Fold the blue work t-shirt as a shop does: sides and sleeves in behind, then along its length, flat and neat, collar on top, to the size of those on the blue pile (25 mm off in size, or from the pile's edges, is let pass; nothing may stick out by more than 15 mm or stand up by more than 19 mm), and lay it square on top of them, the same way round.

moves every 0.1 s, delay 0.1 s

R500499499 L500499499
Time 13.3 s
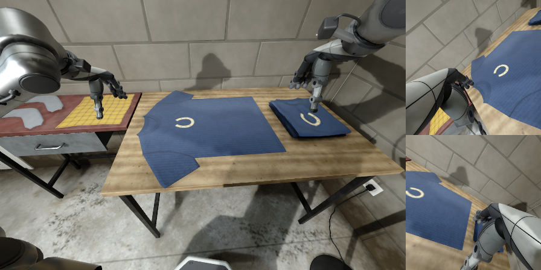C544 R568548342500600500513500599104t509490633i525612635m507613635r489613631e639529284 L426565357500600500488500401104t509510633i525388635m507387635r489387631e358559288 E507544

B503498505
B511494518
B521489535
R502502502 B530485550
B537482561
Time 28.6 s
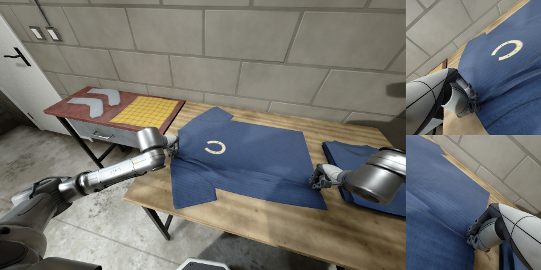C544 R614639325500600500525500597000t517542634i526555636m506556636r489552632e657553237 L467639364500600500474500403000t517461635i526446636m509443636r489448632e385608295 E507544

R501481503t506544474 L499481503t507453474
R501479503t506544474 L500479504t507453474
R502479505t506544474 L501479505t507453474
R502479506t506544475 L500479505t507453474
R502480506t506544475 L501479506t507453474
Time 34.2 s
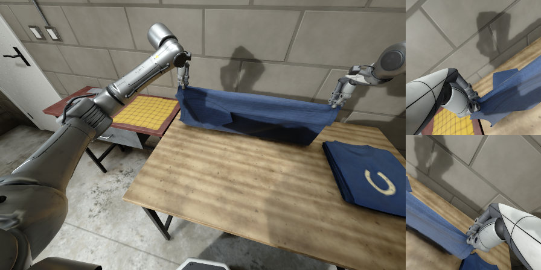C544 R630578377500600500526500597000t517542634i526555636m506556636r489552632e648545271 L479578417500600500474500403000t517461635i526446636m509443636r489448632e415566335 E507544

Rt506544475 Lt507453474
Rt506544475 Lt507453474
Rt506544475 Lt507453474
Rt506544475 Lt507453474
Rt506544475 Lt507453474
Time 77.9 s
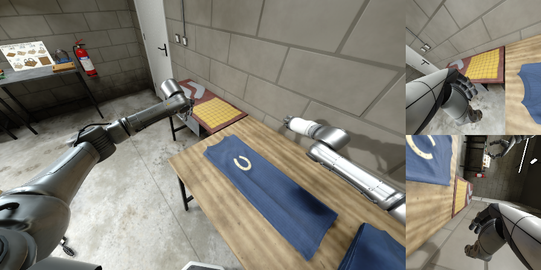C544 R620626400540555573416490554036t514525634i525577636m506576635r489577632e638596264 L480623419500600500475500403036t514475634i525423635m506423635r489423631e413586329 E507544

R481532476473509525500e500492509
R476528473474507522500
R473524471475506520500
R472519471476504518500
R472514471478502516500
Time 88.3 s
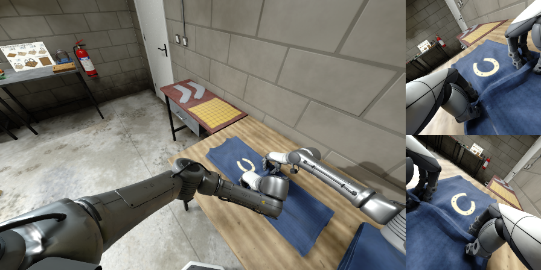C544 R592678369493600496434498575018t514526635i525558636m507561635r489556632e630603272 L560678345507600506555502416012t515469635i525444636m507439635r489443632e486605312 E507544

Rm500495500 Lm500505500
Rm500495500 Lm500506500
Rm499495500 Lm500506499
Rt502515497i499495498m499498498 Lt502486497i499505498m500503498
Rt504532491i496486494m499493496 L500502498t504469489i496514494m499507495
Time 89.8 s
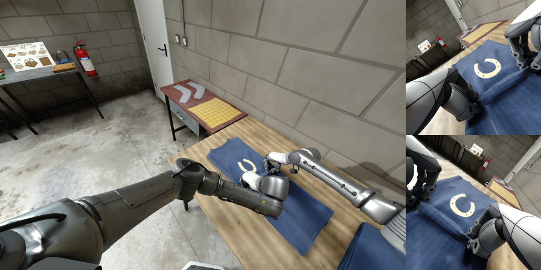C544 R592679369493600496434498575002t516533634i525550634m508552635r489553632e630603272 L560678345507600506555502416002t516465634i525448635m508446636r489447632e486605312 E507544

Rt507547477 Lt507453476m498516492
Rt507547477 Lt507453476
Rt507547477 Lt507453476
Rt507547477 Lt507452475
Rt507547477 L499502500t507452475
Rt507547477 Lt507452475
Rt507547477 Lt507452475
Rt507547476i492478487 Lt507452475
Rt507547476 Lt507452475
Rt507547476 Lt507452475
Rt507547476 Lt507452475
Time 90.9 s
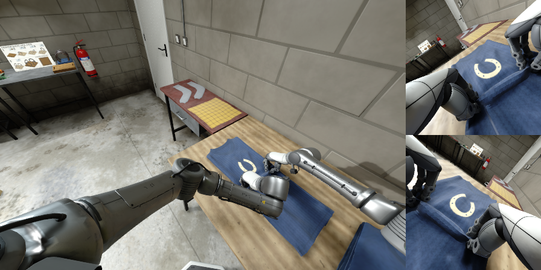C544 R592678369493600496434498575002t516533634i525551635m508552635r489553632e630603272 L560678345506600506555502416002t516465635i525448635m508446636r489448632e486605312 E507544

Rt507547476 Lt507452475
Rt507547476 Lt507452475
Rt507547476 Lt507452475
Rt507547476 Lt507452475
Rt507547476 Lt507452475
Rt507547476 Lt507452475
R498502498t507547476 L499501500t507452475
R498500498499500501500t507547476 L498499500t507452475e501495503
R498497499t507547476 L498495500t507452475e501491506
R499492499t507547476 L498491500t507452475e501490507
R499488498t507547477 L498488499t507452475e501487509
R499484498t507547477m497485492 L498485498t507452475e502483511
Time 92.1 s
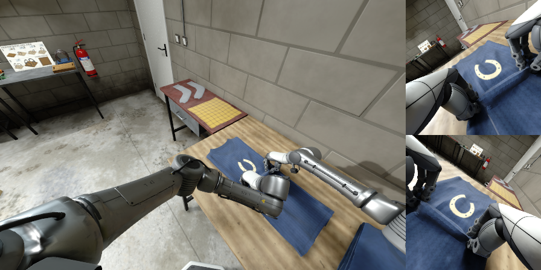C544 R591677368492600495434498575002t516534634i525551635m508553636r489553632e630602271 L560676344506600506555502416002t516465635i525448635m508445637r489448632e485602313 E507544

R499483498499500501500t506546477 L499483499t507452475e502482511
R498482499t506546476 L499483499t507452475
R499483500t506546476 L499484499t507452475
R499483500t506546476 L498484499t507452475e501489506
R499483499t506546476 L499484499t507452475e503482509
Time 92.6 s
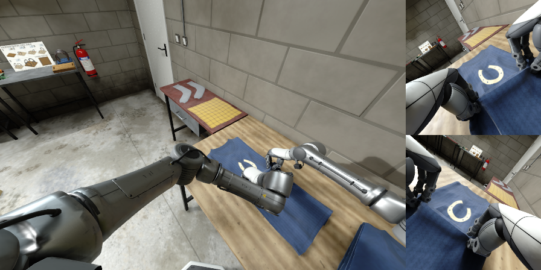C544 R591669368492599495434499575002t516534634i525551635m508554636r489553632e633598270 L560669344507600507555502416002t516464635i526448635m508445637r489448632e485595319 E507544

R499483499t506546476 L499483499t507452475e503482509
R499484499t506546476 L499484499t507452474m497517490e501487506
R499486499t506546476 L498485499t507452474
R499488499t506546476 L498488499t507452474
R499491499t506546476 L499492499t507452475
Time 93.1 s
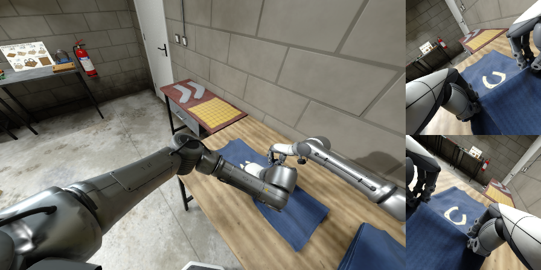C544 R591661368492600495434498575002t516534634i525551635m508554636r489553632e635595270 L559661344507600507555502416002t516464635i526448635m508445637r489448632e485588323 E507544

R499494499t506546476 L499495499t507452475
R499497499t506546476 L499497499t507452474
Rt506546476 Lt507452474
Rt506546476 Lt507452474
Rt506546476 Lt507452474
Rt506546476 Lt507452474
R499498499t506546476 L499498499t507452474
R499495499t506546476 L499496499t507452474e502493502
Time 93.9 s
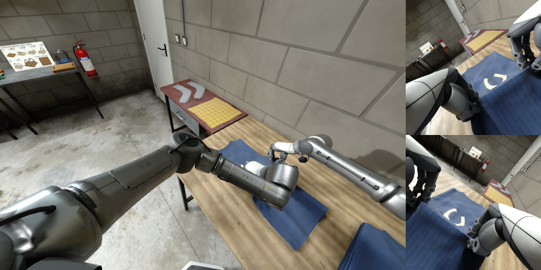C544 R592659368491599495434498575002t516534634i525551635m508554636r489553632e636594270 L560658344506600506555502416002t516464635i526448635m507445637r489448631e484587323 E507544

R499492499t506546476 L499492499t507452474e503487504
R499488499t506546476 L498488499t507452474e503484506
R499484499t506546476 L498485499t507452474e502484506
R498481499t506546476 L499482499t507452474e501486505
R498480499t506546476 L499479499t507452474e503483505
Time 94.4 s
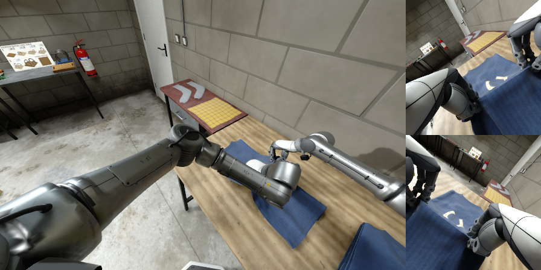C544 R592654368492599495434498575002t516534634i525551635m508554636r489553632e637591269 L559654344507600506555502416002t516464635i526448635m507445637r489448631e485581326 E507544

R499480499t506546476 L498479499t507452474e503478506
R499480499t506546476 L499480499t507452474e503480505
R499479499t506546476 L499480499t507452474
R499479499t506546476 L499479499t507452474
R499479499t506546476 L499479499t507452474
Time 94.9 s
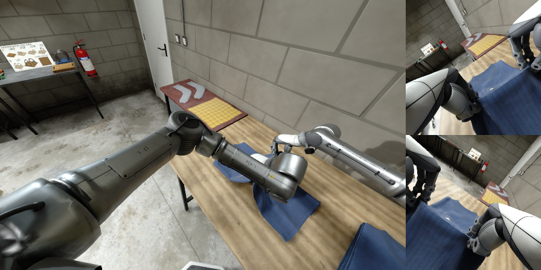C544 R592644368492599495434498575002t516534634i525551635m508554636r489553632e640587269 L559644344506600507555502416002t516464635i526448635m507445637r489448631e485572329 E507544

R498479499t506546476 L498480499t507452474
R499479499t506546476 L499480499t507452474
R499480499t506546476 L499480499t507452474e500485503
R499482499t506546476 L499482499t507452474e503479503
R499484499t506546476 L498484499t507452474e503476503
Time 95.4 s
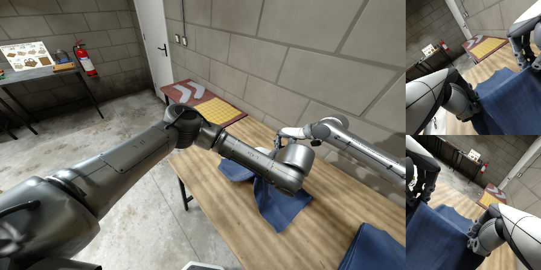C544 R592634368492600495434498575002t516534634i525551635m508554636r489553632e642582270 L560634344507600506555502416002t516464635i526448635m507445637r489448631e484566331 E507544

R499488499t506546476 L498488499t507452474
R499492499t506546476 L499492499t507452474
R498495499t506546476 L499496499t507452474
Rt506546476 Lt507452474
Rt506546476 Lt507452474
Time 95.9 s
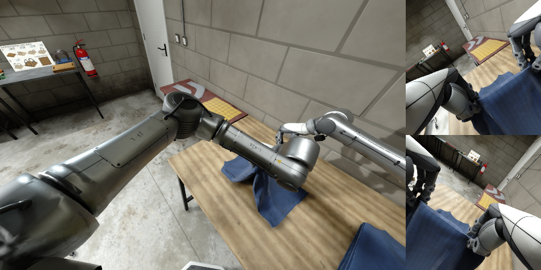C544 R592629368491599495434498575002t516534634i525551635m508554636r489553632e642579270 L559628344506600506555502416002t516464635i526448635m507445637r489448631e485559332 E507544

R499499499t506546476 Lt507452474
Rt506546476 Lt507452474
Rt506546476 Lt507452474
Rt506546476 Lt507452474
R499497499t506546476 L499496499t507452474
R499493499t506546476 L499493499t507452474
R499489499t506546476 L498489499t507452474e503490500
R498485499t506546476 L498486499t507452474e502479501
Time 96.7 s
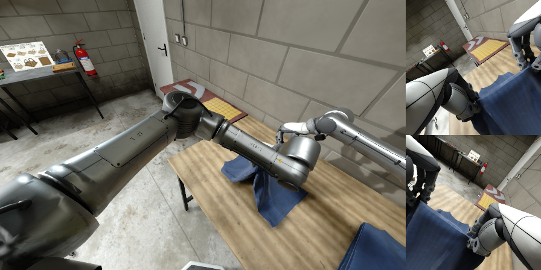C544 R592628368491599495434498575002t516534634i525551635m508554636r489553632e642579270 L560627344506600506555502416002t516464635i526448635m507445637r489448631e485558332 E507544

R498481498t506546476 L498482499t507452474e502477501
R499479498t506546476 L499479498t507452474e502477500
R499477499t506546476e500492503 L499476499t507452474e504471499
R499477499t506546476e501489504 L499477499t507452474e503473498
R499477499t506546476 L499477499t507452474e501482499
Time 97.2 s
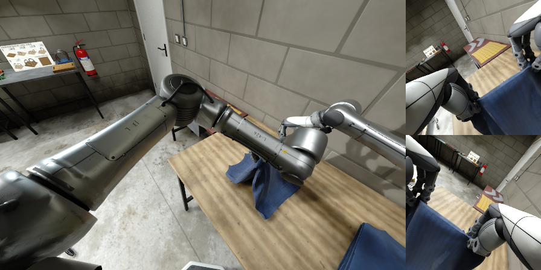C544 R592619368491600495434498575002t516534634i525551635m508554636r489553632e644575270 L559619344507600507555502416002t516464635i526448635m507445637r489448631e486546332 E507544

R499477499t506546476 L498477499t507452474e499480499
R498477499t506546476 L498478499t507452474e501474497
R498477499t506546476 L499478499t507452474e502475496
R499477499t506546476 L499477498t507452474e500481497
R499477499t506546476 L499477498t507452474e501481496
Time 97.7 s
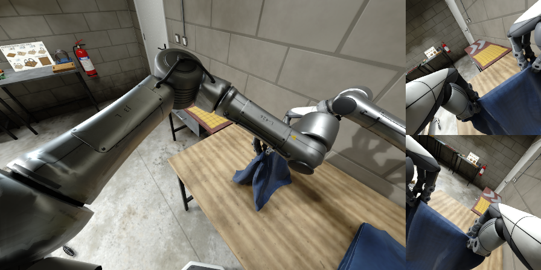C544 R592607368492599495434499575002t516534634i525551635m508554636r489553632e645568271 L559607344507600507555502416002t516464635i526448635m507445637r489448631e486533331 E507544

R498477498t506546476 L498477499t507452474e502475494
R498477499t506546476 L498477499t507452474e501476494
R499477499t506546476 L498477499t507452474e499483496
R499477499t506546476 L499478499t507452474e499488497
R498477499t506546476 L499477499t507452474e500484495
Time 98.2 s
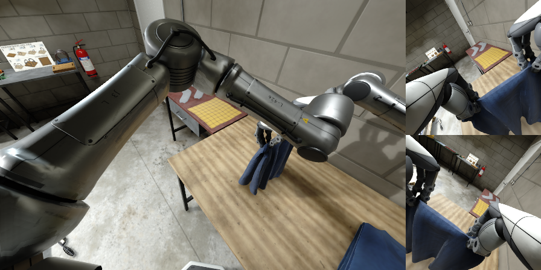C544 R592596368492599495434498575002t516534634i525551635m508554636r489553632e645563273 L559595344507600506555502416002t516464635i526448635m507445637r489448631e485521329 E507544

R498477499t506546476 L499477499t507452474e501476491
R498478498t506546476 L499478499t507452474e501478491
R499480498t506546476 L498480499t507452474e500487495
R499484499t506546476 L498484499t507452474e500493497
R499489500t506546476 L498489499t507452474
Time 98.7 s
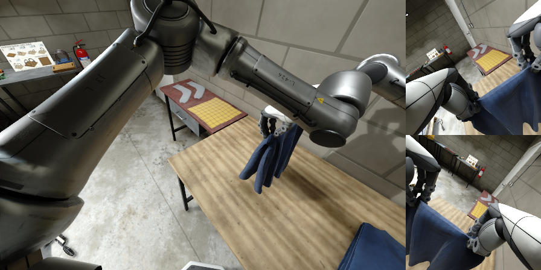C544 R592585368492599495434498575002t516534634i525551635m508554636r489553632e645558274 L559584344507600506555502416002t516464635i526448635m507445637r489448631e484511326 E507544

R499493499t506546476 L499494499t507452474
Rt506546476 L499496499t507452474
Rt506546476 Lt507452474
Rt506546476 Lt507452474
Rt506546476 Lt507452474
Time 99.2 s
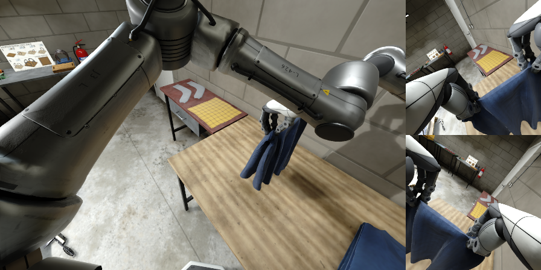C544 R592582368491599495434498575002t516534634i525551635m508554636r489553632e645556275 L559581344506600506555502416002t516464635i526448635m507445637r489448631e484509325 E507544

Rt506546476 Lt507452474
Rt506546476 Lt507452474
R498499499t506546476 Lt507452474
Rt506546476 Lt507452474
Rt506546476 Lt507452474
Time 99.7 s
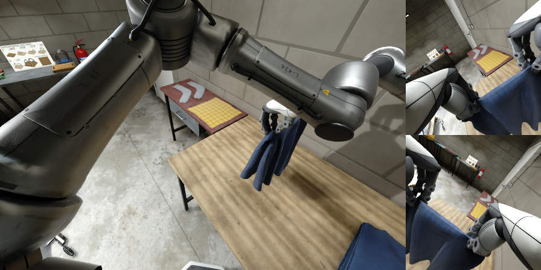C544 R592582368491599495434498575002t516534634i525551635m508554636r489553632e645556275 L559581344506600506555502416002t516464635i526448635m507445637r489448631e484509325 E507544

Rt506546476 Lt507452474
Rt506546476 Lt507452474
Rt506546476 Lt507452474
Rt506546476 Lt507452474
Rt506546476 Lt507452474
Rt506546476 Lt507452474
Rt506546476 Lt507452474
Rt506546476 Lt507452474 B500500499
Rt506546476 Lt507452474 B501499493
Rt506546476 Lt507452474 B502498482
Rt506546476 Lt507452474 B503498470
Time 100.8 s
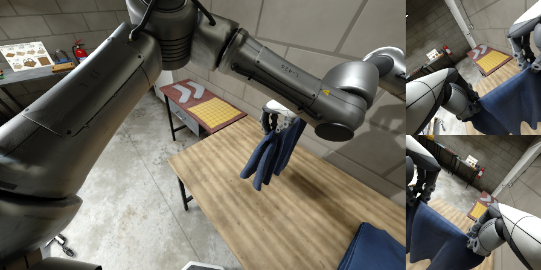C544 R592582368492599495434499575002t516534634i525551635m508554636r489553632e645556275 L560581344506600506555502416002t516464635i526448635m507445637r489448631e484509325 E507544

Rt506546476 Lt507452474 B504497459
Rt506546476 Lt507452475 B505495449
Rt506546476 L499499498t507452475 B506494440
Rt506546476 Lt507452474 B507493433
Rt506546476 Lt507452474 B508493427
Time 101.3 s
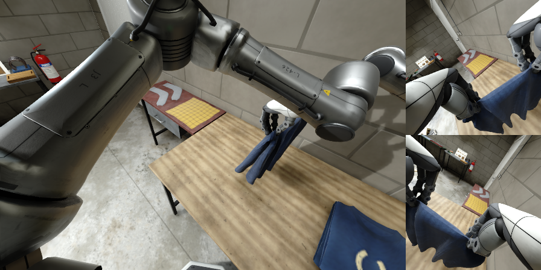C544 R592582368492599495434499575002t516534634i525551635m508554636r489553632e645556274 L560581344506600506555502416002t516464635i526448635m507445637r489448631e485509325 E507544

Rt506546476 Lt507452474 B508493423
Rt506546476 Lt507453474 B508492421
Rt506546476 Lt507453475 B508492420
Rt507546476 Lt507453475 B508492421
Rt507546476 Lt507453475 B507493424
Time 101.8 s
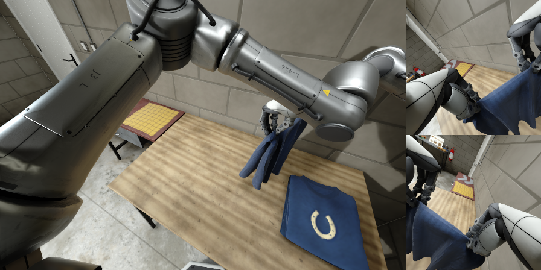C544 R592582368491599495434498575002t516535634i526551635m508554637r489553632e645556274 L560581344506600506555502416002t516464635i525448635m507445637r489448631e484509325 E507544

Rt506546476 Lt507453475 B507493429
Rt506546476 Lt507453475 B506494436
Rt506546476 Lt507453475 B506495444
Rt506546476 Lt507453475 B505496454
Rt506546476 Lt507453475 B504496463
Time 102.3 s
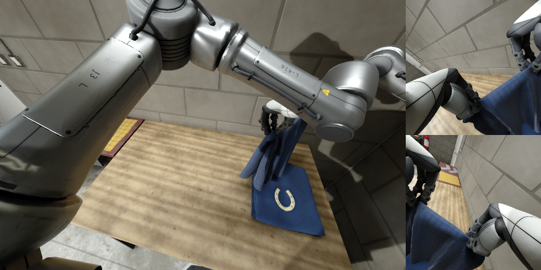C544 R591582368491599495434498575002t516535634i526552635m508554637r489552632e644556275 L559581344506600506555502416001t516464635i525448635m507445637r489448631e483509325 E507544

Rt506546477 Lt507453475 B503497474
Rt506546477 Lt507453475 B501499486
Rt506546476 Lt507453475
Rt506546476 Lt507453475
Rt506546476 Lt507453475
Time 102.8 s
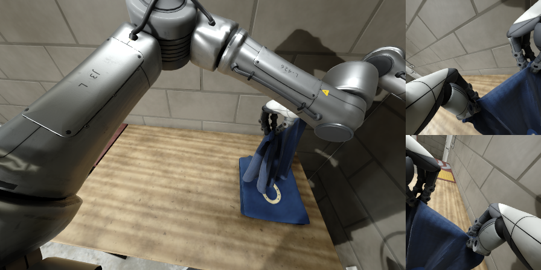C544 R591582368491599495434498575002t516535635i526552635m508554637r489552632e644556275 L559581344506600506555502416001t516464635i525448635m507445637r489448631e483509325 E507544

Rt506546476 Lt507453475
Rt506546476 Lt507453475
Rt506546476 Lt507453475
Rt506546476 Lt507453475
Rt506546476 Lt507453475
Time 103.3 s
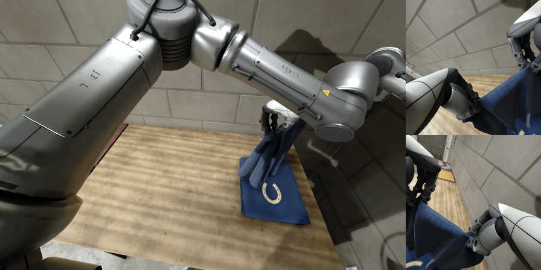C544 R592582368491599495434498575001t516535635i526552635m508554637r489552632e645556275 L560581344506600506555502416001t516464635i525448635m507445637r489448631e484509325 E507544

Rt506546476 Lt507453475
Rt506546476 Lt507453475
Rt506546476 Lt507453475
Rt506546476 Lt507453475 E493502
Rt506546476 Lt507453475 E471507
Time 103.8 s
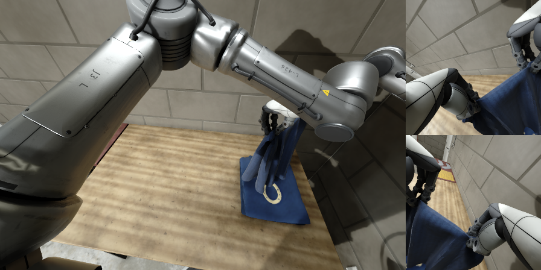C544 R592582368491599495434498575001t516535635i526552635m508554637r489552632e645556275 L560581344506600506555502416001t516464635i525448635m507445637r489448631e484509325 E507544

Rt506546476 Lt507453475 E439515
Rt506546476 Lt507453475 E410523
Rt506546476 Lt507453475 E397526
Rt506546476 Lt507453475 E405524
Rt506546476 Lt507453475 E433517
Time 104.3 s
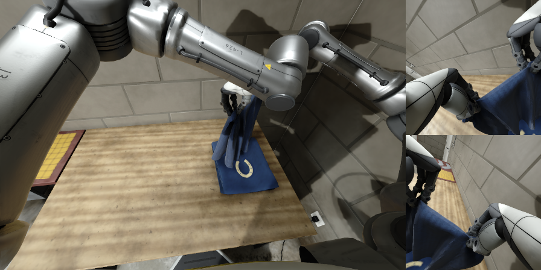C548 R544580390494599492414498551001t516535635i526552635m508554637r489552632e624555318 L521580357504600508578502438001t516464635i525448635m507445637r489448631e455507316 E489548

Rt506546476 Lt507453475
Rt506546476 Lt507453475
Rt506546476 Lt507453475
Rt506546476 Lt507453475
Rt506546476 Lt507453475
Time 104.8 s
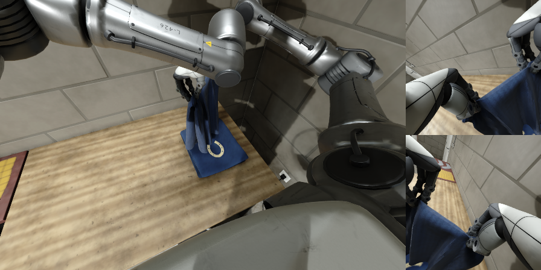C552 R506579397496599491405498530001t516535635i526552635m508554637r489552632e600554345 L492579359502600509590502457001t516464635i525448635m507445637r489448631e437506304 E476552

Rt506546476 Lt507453475
Rt506546476 Lt507453475
Rt506546476 Lt507453475
Rt506546476 Lt507453475
Rt506546476 Lt507453475
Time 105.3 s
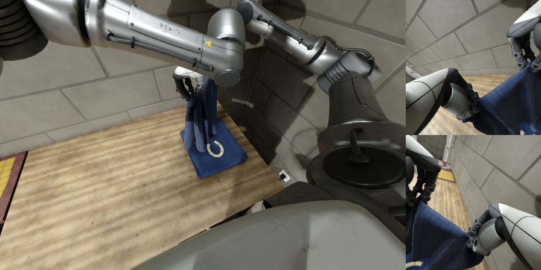C552 R506579397496599491405498530001t516535635i526552635m508554637r489552632e600554345 L491579359502600509590502457001t516464635i525448635m507445637r489448631e437506304 E476552

Rt506546476 Lt507453475
Rt506546476 Lt507453475
Rt506546476 Lt507453475
Rt506546476 Lt507453475
R500498500501501500500t506546476 L498499500500501500500t507453475
R500497502501502500500t506546476 L497499503500502500500t507453475
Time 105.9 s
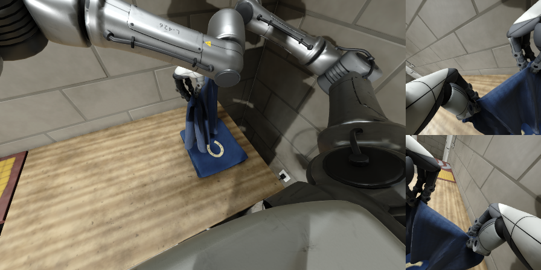C552 R506579397496599491405498530001t516535635i526552635m508554637r489552632e600554345 L491579359502600509590502457001t516464635i525448635m507445637r489448631e437506304 E476552

R500496506501504500500t506546476 L496498508500504500500t507453475
R500496510501505500500t506546476 L494497512501505501500t507453475
R500496513501506501500t506546476 L492496516501506501500t507453475
R500496515501506501500t506546476 L492496519501507501500t507453475
R501496516501507501500t506545476 L491496520501507501500t507453475
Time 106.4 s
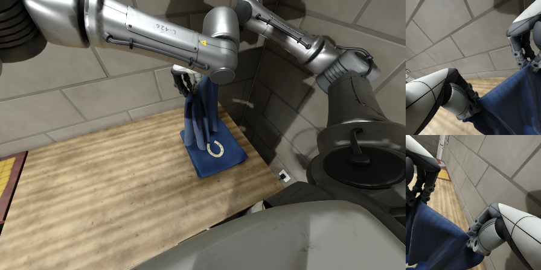C552 R506578402494600493407497536001t516535635i526552635m508554637r489552632e599553346 L489578365502600509587503451001t516464635i525448635m507445637r489448631e435507304 E476552

R500497515501508501500t506545476 L491497520501507500500t507453475
R500497515501508501500t506545476 L491498520502508500500t507453475
R500497515501508501500t506545476 L491498520502509501500t507453475
R501497514501508501500t506545476 L491498520502508501500t507453475e499505502
R501498514501508501500t506545476 L491498520501508501500t507453475e499505502
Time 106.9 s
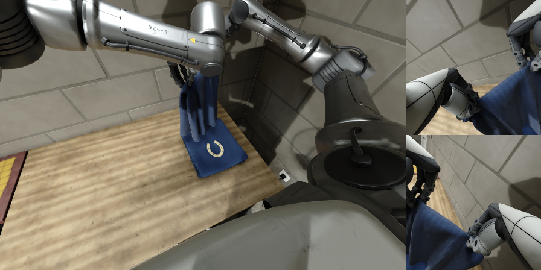C552 R507577411492599495413495549001t516536634i526552635m508554637r489552632e597554347 L485577377501600510579505439001t516464635i525448635m507445637r489448631e432510305 E476552

R501498514501509502500t506545476 L491498521502508501500t507453475e498507502
R500498514502509502500t506545476 L491499521502509501500t507453475
R500499513502509501500t506545476 L491499521502509501500t507453475
R500499513502509501500t506545476 L490498521502509501500t507453475
R500499513502510501500t506545476 L490499523502510501500t507453475
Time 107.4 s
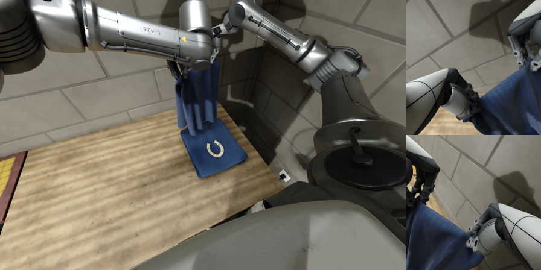C552 R507577419488599498421492561001t516536634i526552635m508554637r489552632e595554348 L480577389501599511569508428001t516464635i525448635m507445637r489448631e431512305 E476552

R500499513502511501500t506545476 L489500525502511501500t507453475
R500500514502512502500t506545476 L489501526503512501500t507453475e499512504
R500501514502512502500t506545476 L489501528503513501500t507453475e499513503
R500502513502513501500t506545476 L489502528503513500500t507453475e499516504
R499503512502513501500t506545476 L489503527503513500500t507453475e501517505
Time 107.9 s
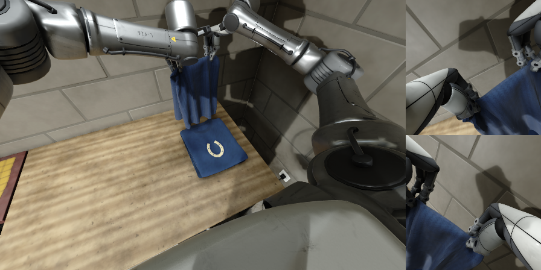C552 R508577428486599503436488576001t516536634i526552635m508554637r489552631e593556349 L475577404501599514553511416001t516464635i525448635m507445637r489448631e429517306 E476552

R499504511503512501500t506545476 L490504525503512501500t507453475
R499505510503510501500t506545476 L492505522503510501500t507453475
R498505508502507501500t506545476 L494505517504507500500t507453475
R498506506502505501500t506545476 L495506513504505500500t507453475
R497509504503503501500t506545476 L496509508503503500500t507453475
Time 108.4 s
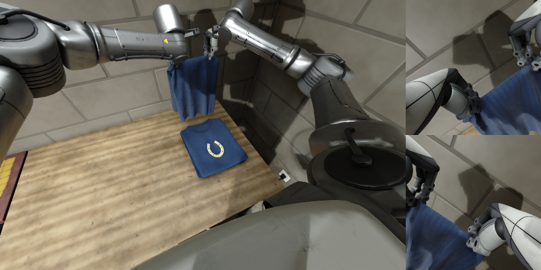C552 R507580435485598509452485586001t516536634i526552635m508554637r489552631e590559350 L470580418502598517536516408001t516464635i525448635m507445637r489448631e430525308 E476552

R497512503503501501500t506545476 L497513505503502500500t507453475
R498514502502501501500t506545476m497483490 L497515502t507453475
R498515502502500501500t506545476 L498516501502500501500t507453475
R499514500502500501500t506545476 L499514499502500501500t507453475
R499509499t506545476 L500509498t507453475
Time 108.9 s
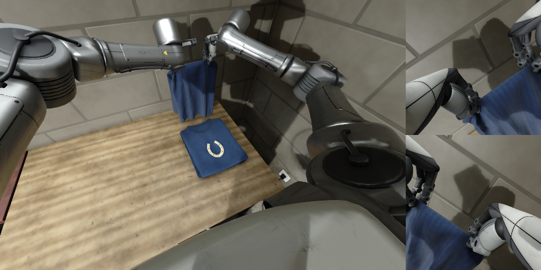C552 R506588438483598513454481587001t516536634i526552635m507554637r489552631e589565349 L469588422502598521533519408001t516464635i525448635m507445637r489448631e430531309 E476552

R500504498t506545476 L499504497501500500500t507453475
Rt506545476 L499501497t507453475
Rt506545476 Lt507453475
R499498498t506545476 Lt507453475
Rt506545476 Lt507453475
